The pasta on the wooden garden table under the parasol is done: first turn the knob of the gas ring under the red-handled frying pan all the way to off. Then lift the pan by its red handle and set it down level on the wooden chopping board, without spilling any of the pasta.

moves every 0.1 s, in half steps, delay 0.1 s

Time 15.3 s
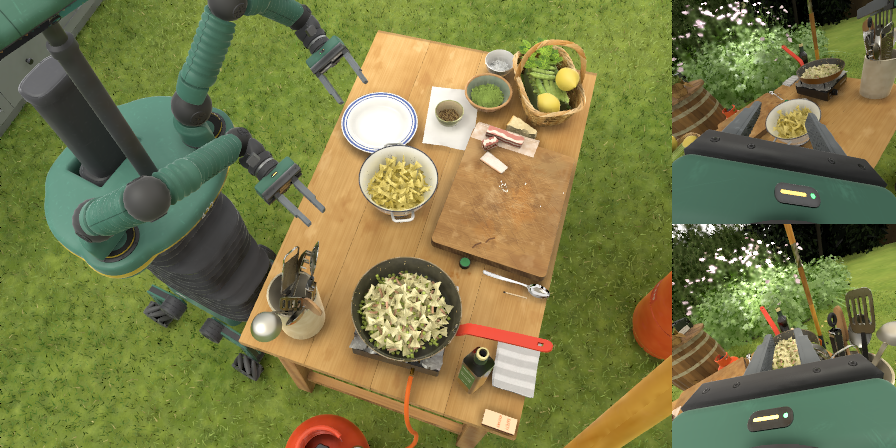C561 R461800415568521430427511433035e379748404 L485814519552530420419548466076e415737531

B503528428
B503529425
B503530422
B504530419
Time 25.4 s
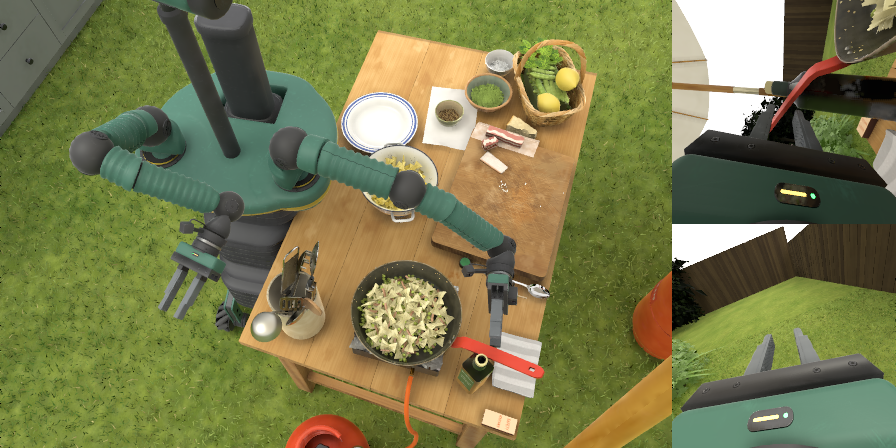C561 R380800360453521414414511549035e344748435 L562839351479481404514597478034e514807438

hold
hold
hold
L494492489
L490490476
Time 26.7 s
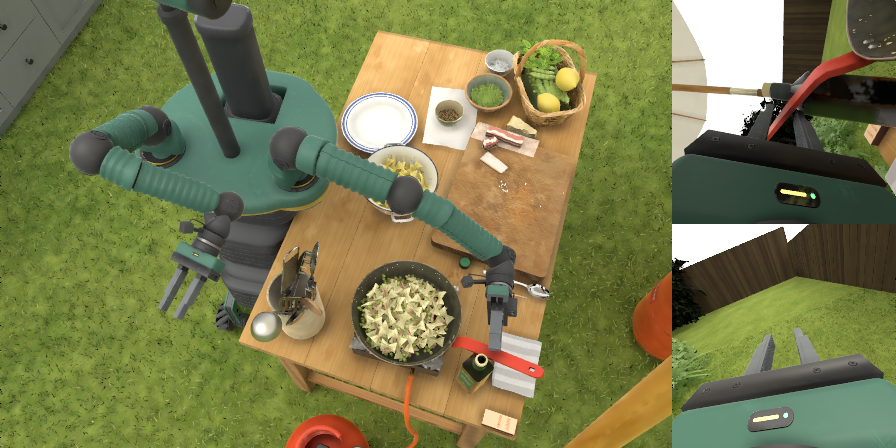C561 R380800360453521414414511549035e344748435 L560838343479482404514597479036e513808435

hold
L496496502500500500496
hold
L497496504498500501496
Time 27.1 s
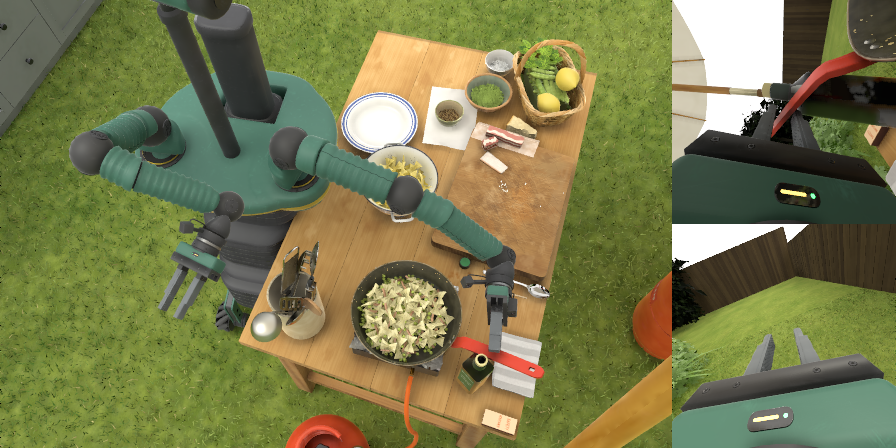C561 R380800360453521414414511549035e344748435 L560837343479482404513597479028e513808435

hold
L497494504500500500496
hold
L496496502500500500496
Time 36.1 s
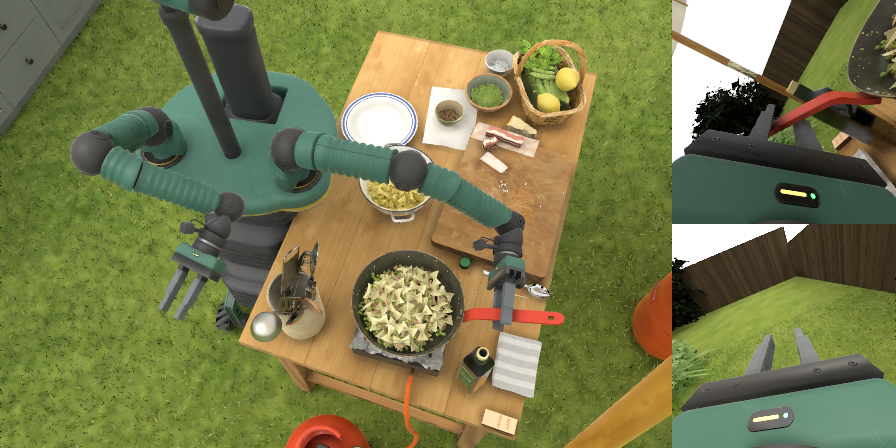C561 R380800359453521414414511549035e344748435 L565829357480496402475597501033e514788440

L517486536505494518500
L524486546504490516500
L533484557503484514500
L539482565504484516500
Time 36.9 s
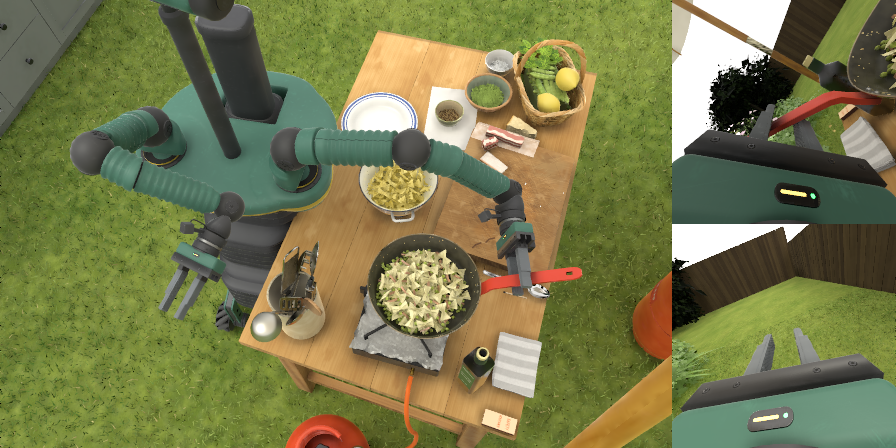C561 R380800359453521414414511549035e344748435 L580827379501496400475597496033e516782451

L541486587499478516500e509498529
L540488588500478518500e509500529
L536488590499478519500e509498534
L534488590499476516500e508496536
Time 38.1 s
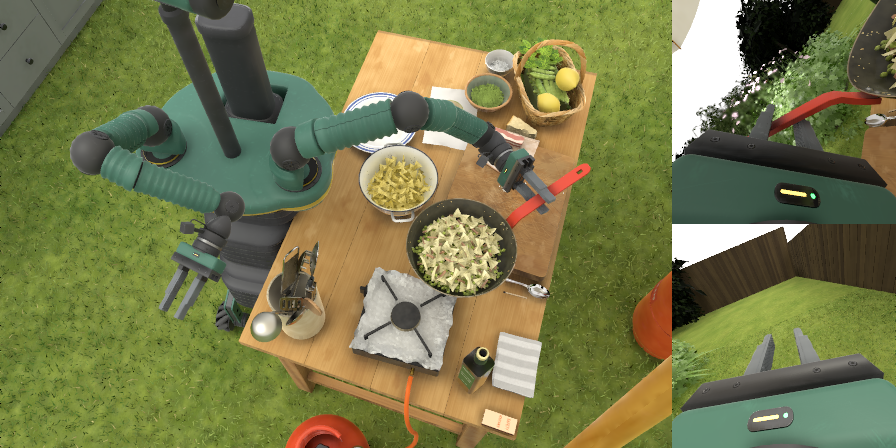C561 R380800359453521414414511549035e344748435 L604828435551497414481597485033e516775472

L513498597491476514500
L511496598491476514500
L508496596490474515500e503512528
L507498598487472514500e503514528
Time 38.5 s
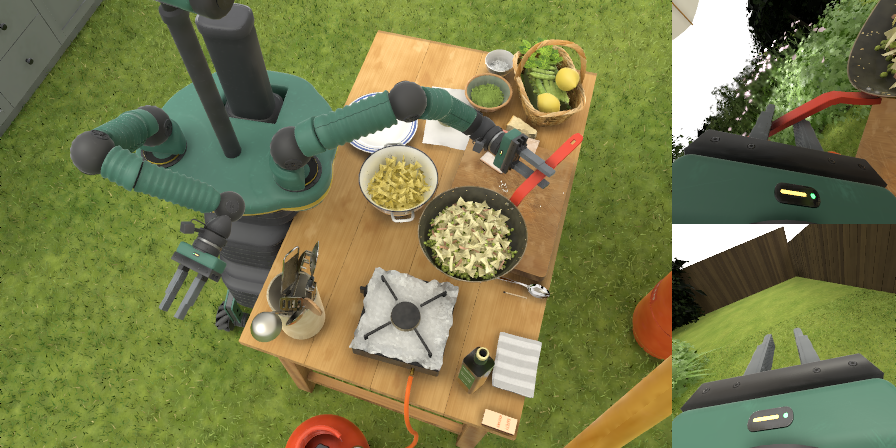C561 R380800360453521414414511549035e344748435 L607829455566495425485597481033e515774479

L502500598489472513500e502512530
L500502598489474513500e501510536
L494508596490474515500e502514538
L493510599489470513500e502516538
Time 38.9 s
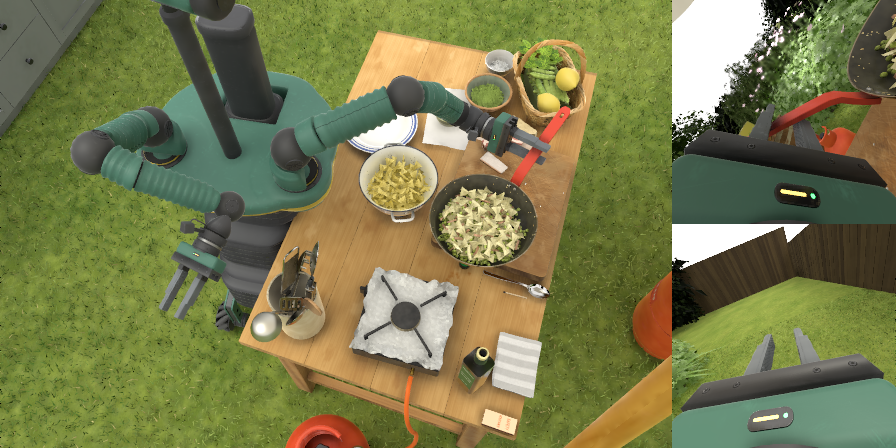C561 R381800360453521414414511549035e344748435 L609832476580494440490597478033e514775484

L490514596489470513500e503520535
L488518592489472513500e504524537
L484524590486472512500e504528538
L482524586487470509500e505532536
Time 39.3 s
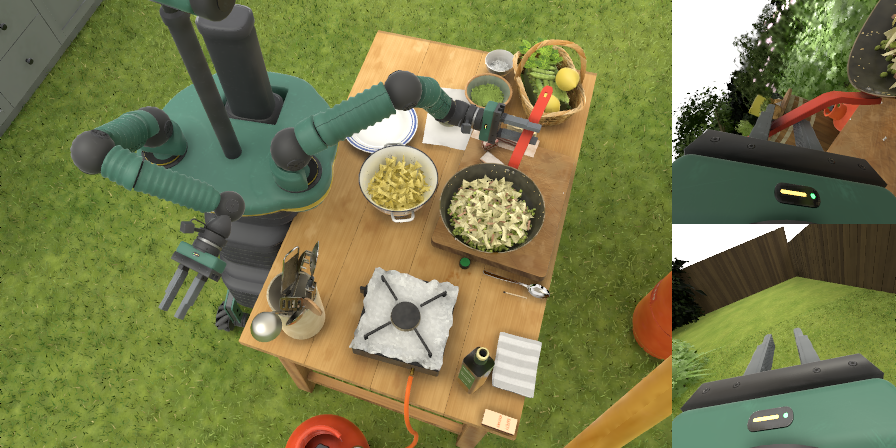C561 R380800360453521414414511549035e344749435 L608837496591495459495597478033e513776490

L481526576486474512500e504534534
L480526565486480512500e503536532
Re505498493 L482520552485484510500e505536531
L486520541484484508500e507538526
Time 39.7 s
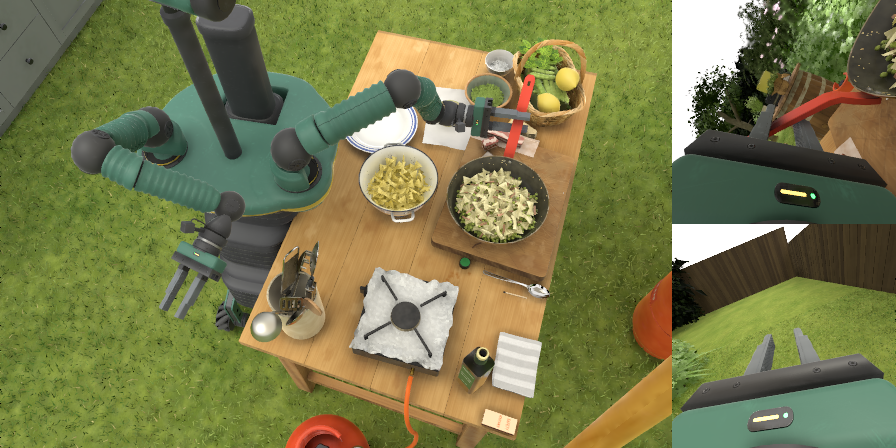C561 R381800360453521414414511549035e344749435 L605845511597496476499598478033e513780494

Re505498493 L488522524484490508500e506542524
L489524510482496509500e507546521
Re506498494 L495514503e506540520
L496512500480498504500e507540517
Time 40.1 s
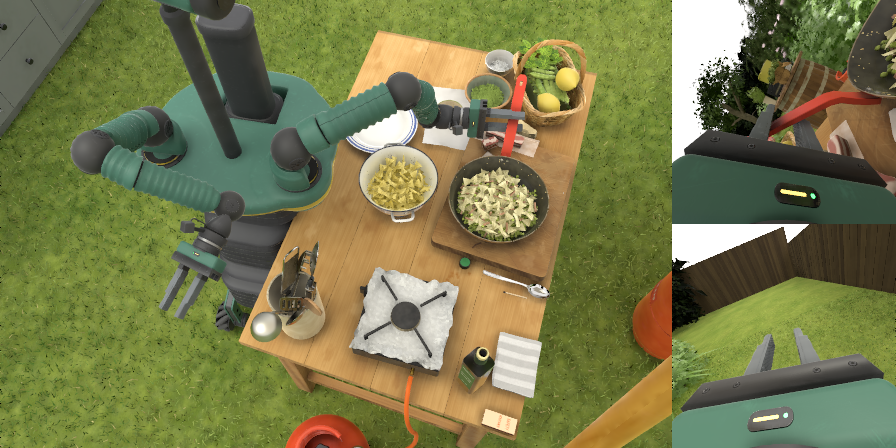C561 R381800360453521414414511549035e344749435 L604852516598496482500598478033e514785496

Re508494494 L496502500e506534515
L493510499480498506500e500532513
Re504498495 L495498498e499520512
L495496498e500520509
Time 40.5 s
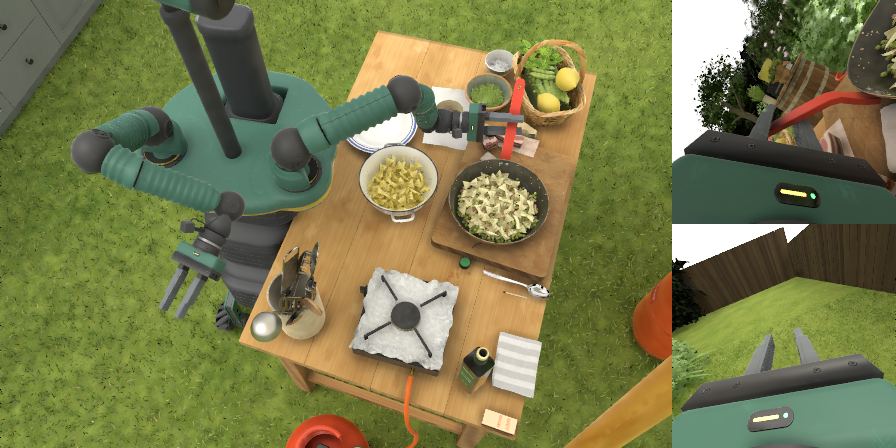C561 R381800360453521414414511549035e344748435 L604855516598495483501597475033e514789497

Le502516508
hold
hold
hold
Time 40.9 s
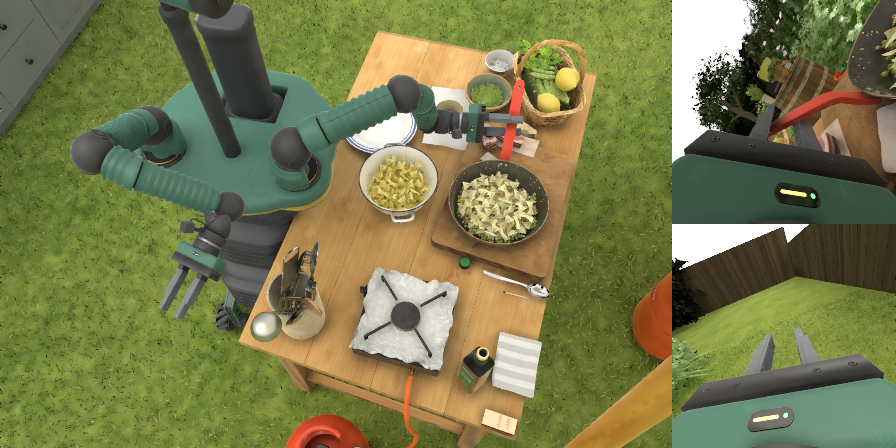C561 R380800360453521414414511549035e344748435 L604855516598496483500597475033e514789497

hold
hold
hold
hold
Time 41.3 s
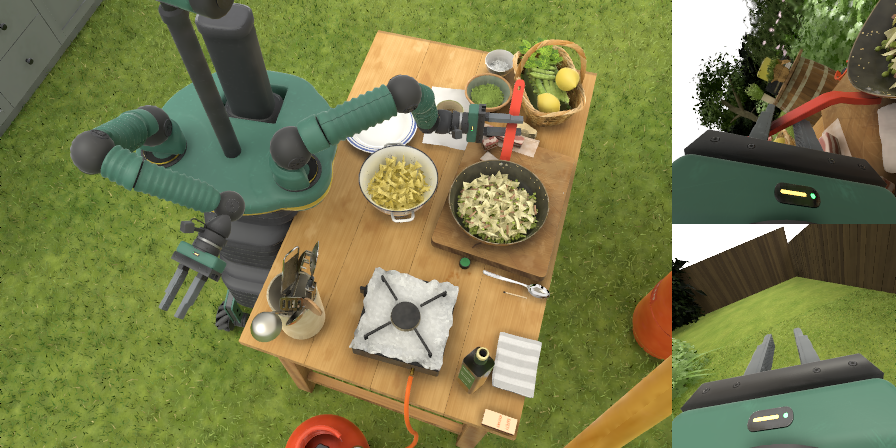C561 R380800360453521414414511549035e344748435 L604855516598496483500597476033e514789497

hold
hold
hold
hold
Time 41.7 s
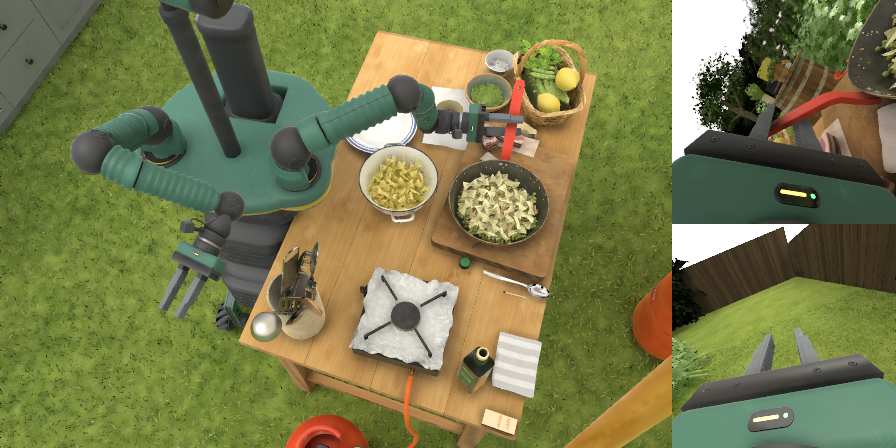C561 R380800360453521414414511549035e344748435 L604855516598496483500597476033e514789497

hold
L496496500497500490540
L496496500495500491540
L496500500492500498535
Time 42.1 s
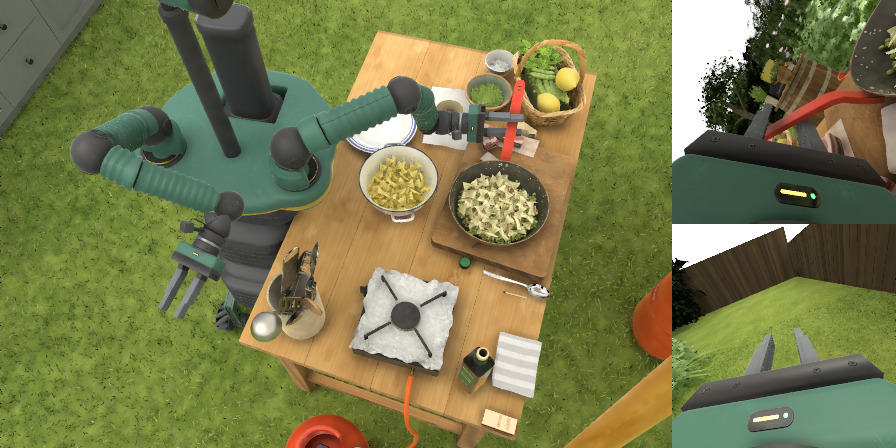C561 R380800360453521414414511549035e344748435 L604855516598491483505597477049e515791498

hold
hold
L498500501
hold
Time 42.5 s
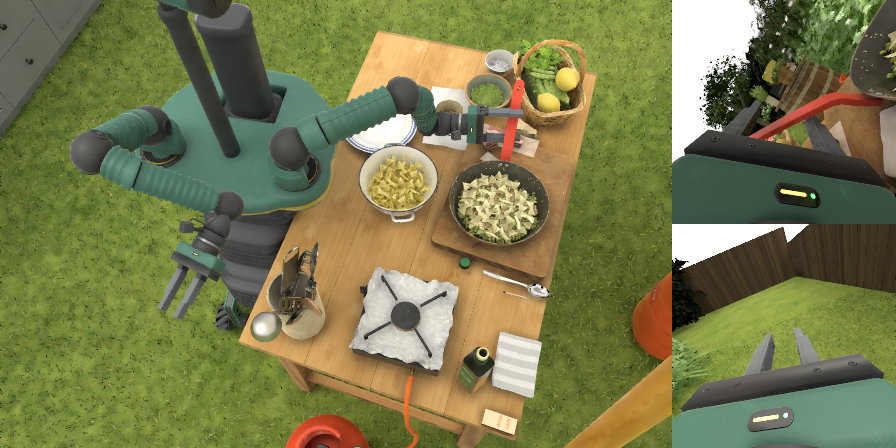C561 R380800360453521414414511549035e344748435 L604855516598491483505596474076e514792498

L486498503
L469498505
L450498508
L438500510
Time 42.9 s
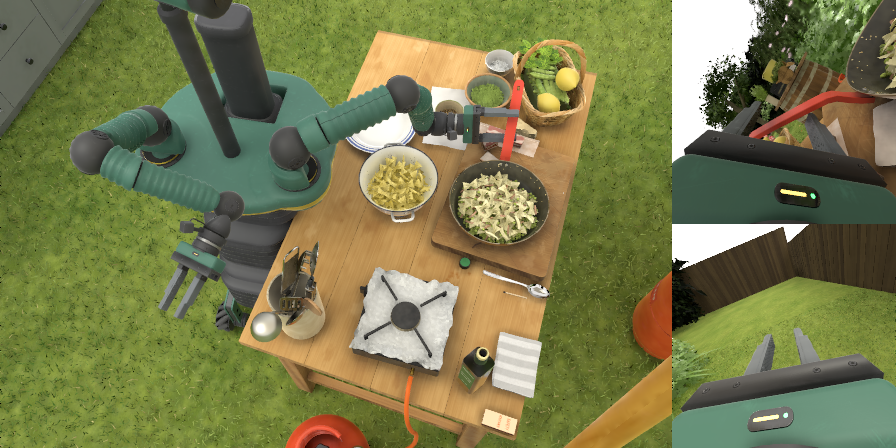C561 R380800360453521414414511549035e344748435 L599855517598491483505596474076e514791499

L430496512
L429488511
L434466503
L439440496
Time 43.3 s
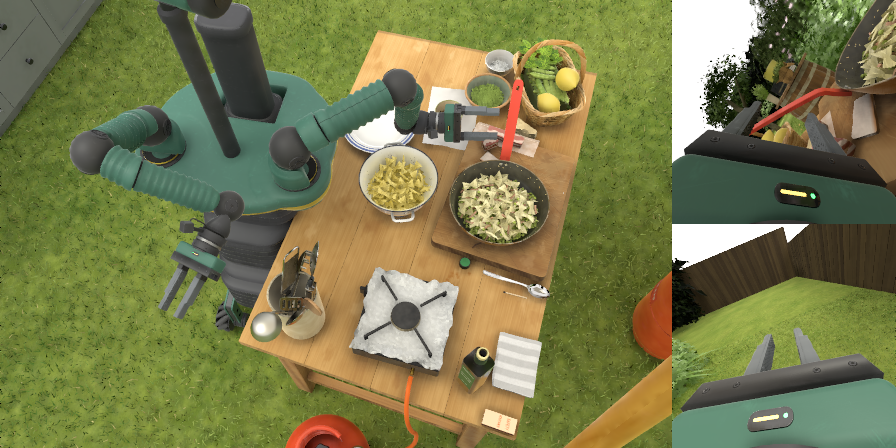C561 R380800360453521414414511549035e344748435 L585854519598491484504596473076e512788502

L444424493
L448420491
L459432490
L471448493
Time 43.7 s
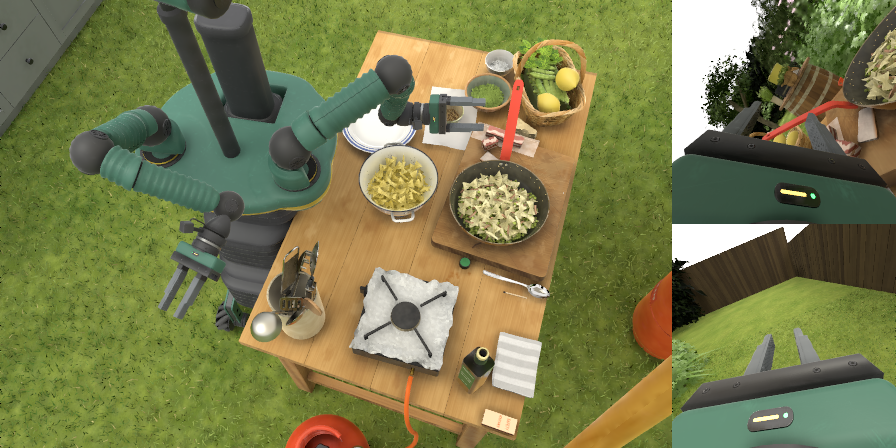C561 R380800360453521414414511549035e345748435 L574840517598491484504596473076e509775500

L485470497
L493486499
hold
hold
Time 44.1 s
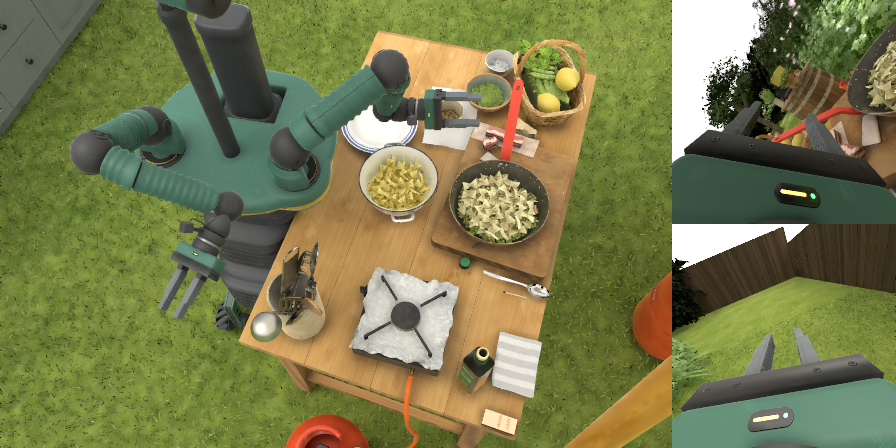C561 R380800360453521414414511549035e345748435 L571835516598491483504596473076e507768499

hold
hold
hold
L500498500
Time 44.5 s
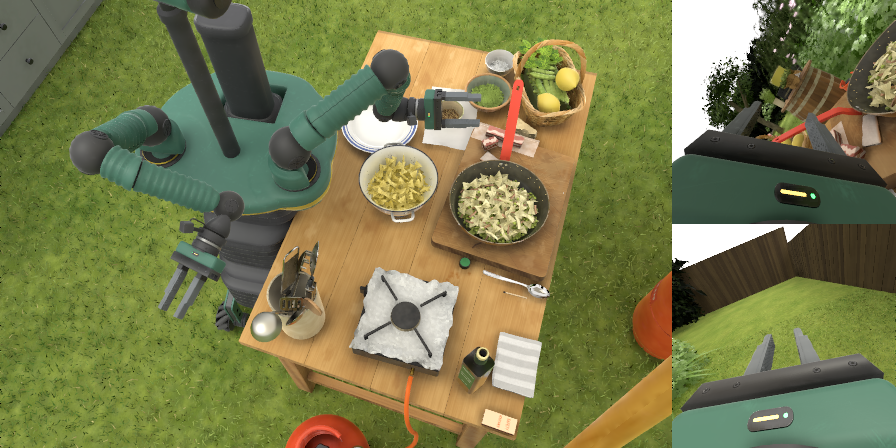C561 R380800360453521414414511549035e345748435 L571835516598491483504596473076e507769499

L504500498
hold
hold
hold
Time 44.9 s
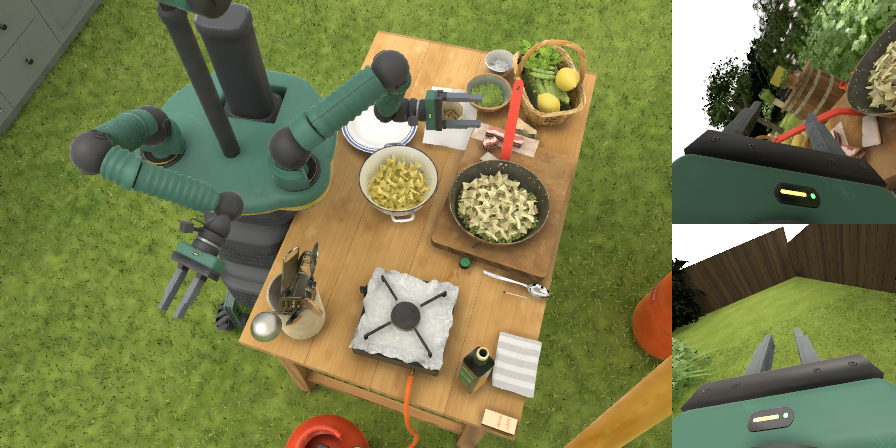C561 R380800360453521414414511549035e345748435 L572835516598491483505596473076e507769499

hold
hold
hold
hold
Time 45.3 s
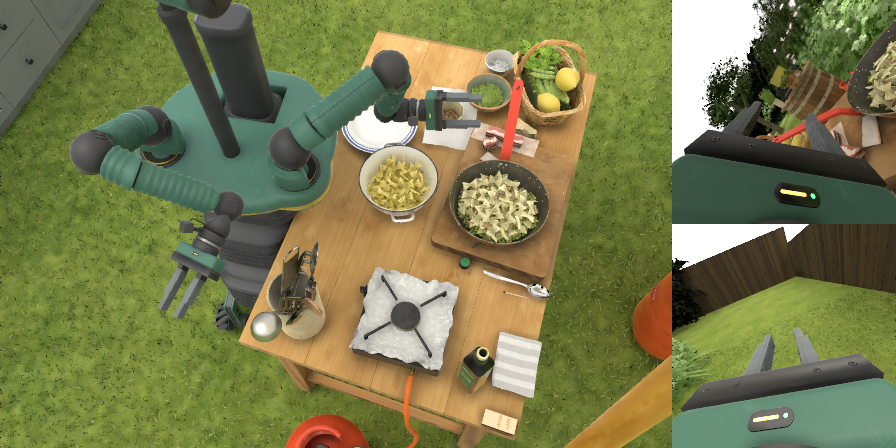C561 R380800360453521414414511549035e345748435 L572835516598491483505596473076e507769499

hold
hold
hold
hold
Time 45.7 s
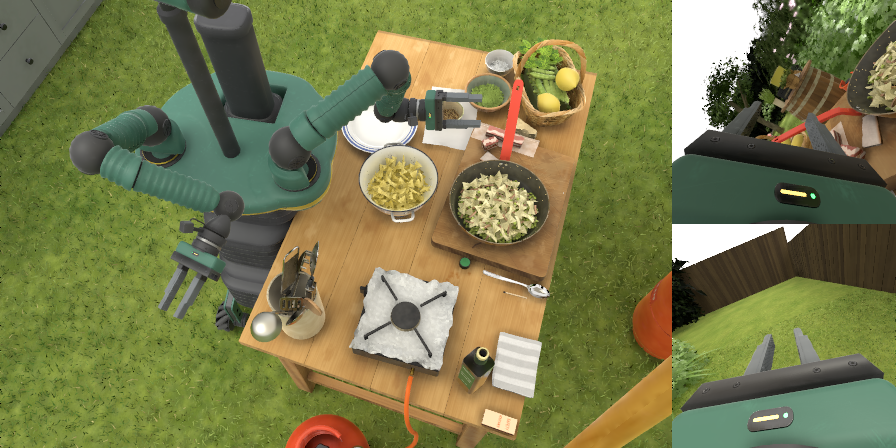C561 R380800360453521414414511549035e345748435 L572835516598491483505596473076e507769499

hold
hold
hold
hold
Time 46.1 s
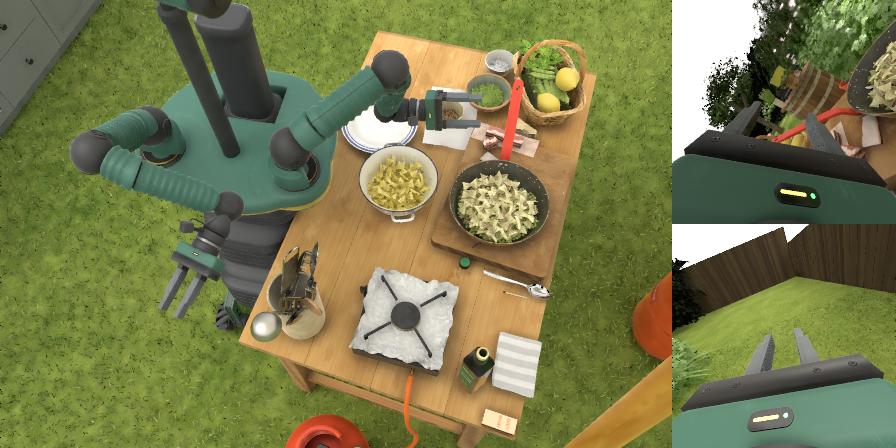C561 R380800360453521414414511549035e345748435 L572835516598491483505596473076e507769499

hold
hold
hold
hold
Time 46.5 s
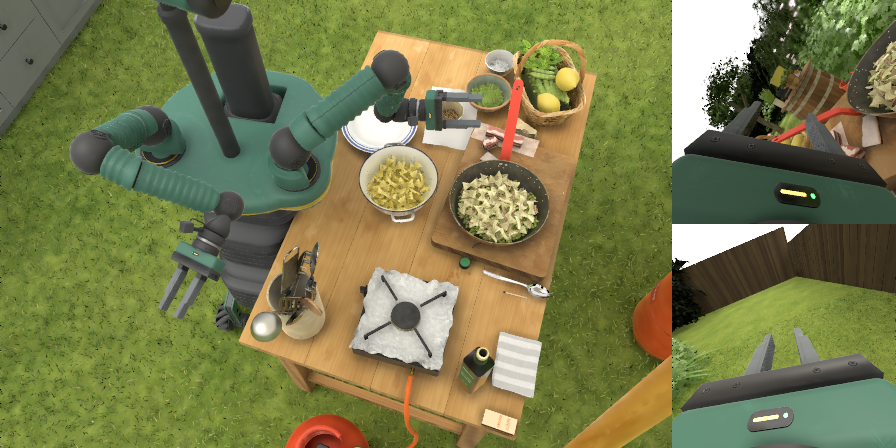C561 R380800360453521414414511549035e345748435 L572835516598491483505596473076e507769499

hold
hold
hold
hold
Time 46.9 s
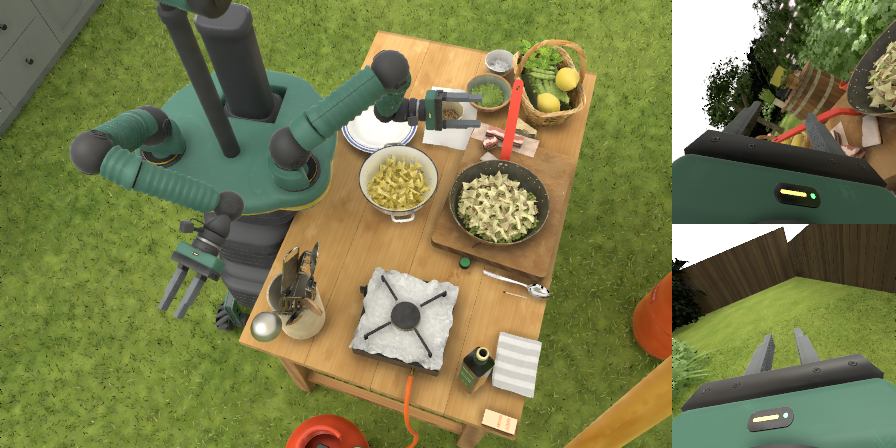C561 R380800360453521414414511549035e345748435 L572835516598491483505596473076e507769499

hold
hold
hold
hold
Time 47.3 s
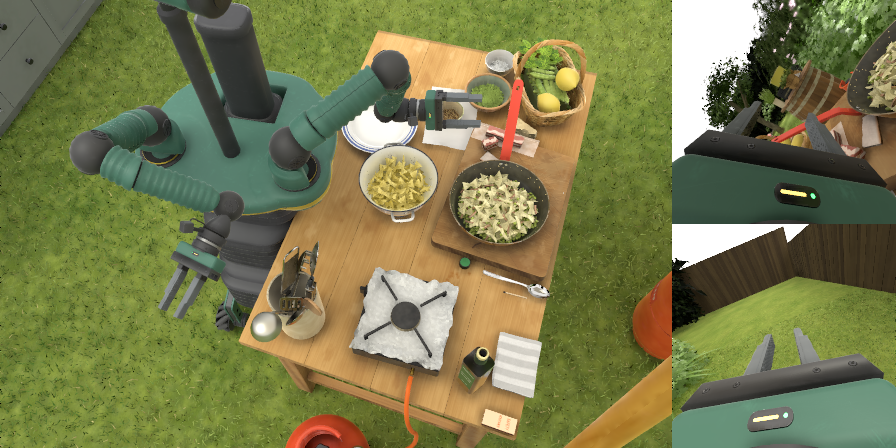C561 R380800360453521414414511549035e345748435 L572835516598491483505596473076e507769499

hold
hold
hold
hold
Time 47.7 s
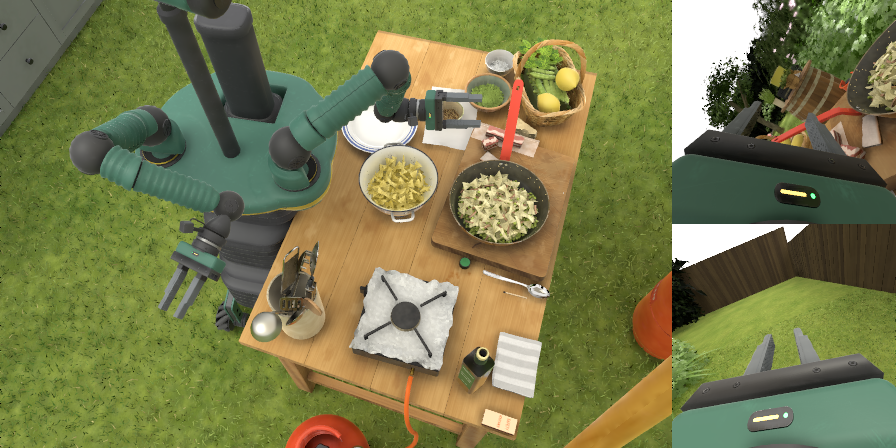C561 R380800360453521414414511549035e345748435 L572835516598491483505596473076e507769499

hold
hold
hold
hold
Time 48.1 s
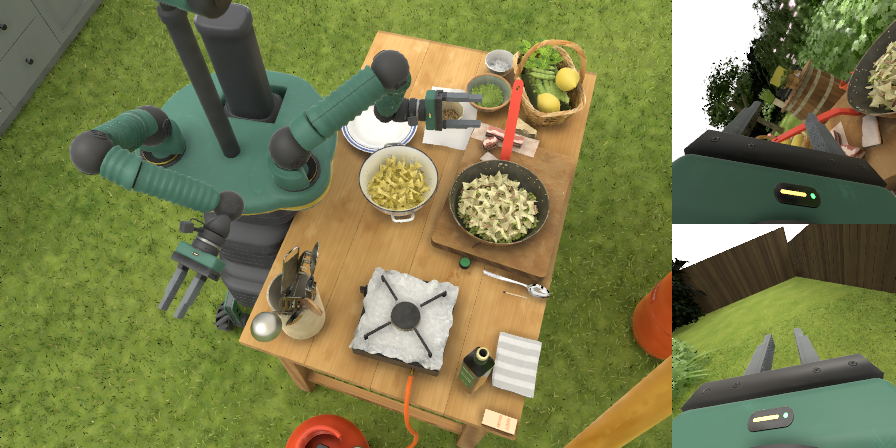C561 R380800360453521414414511549035e345748435 L572835516598491483505596473076e507769499

hold
hold
hold
hold
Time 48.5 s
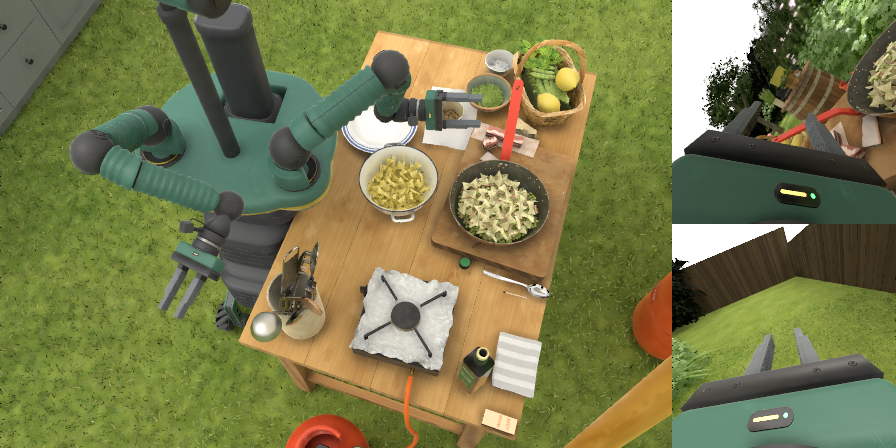C561 R380800360453521414414511549035e345748435 L572835516598491483505596473076e507769499

hold
hold
hold
hold
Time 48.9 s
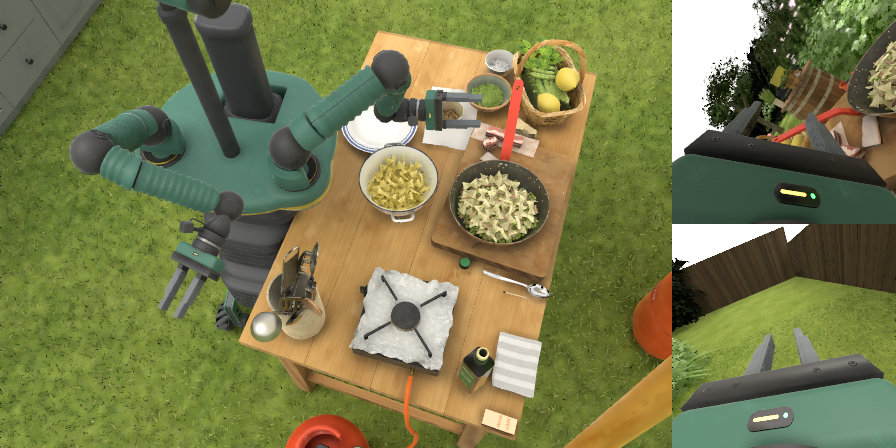C561 R380800360453521414414511549035e345748435 L572835516598491483505596473076e507769499

done
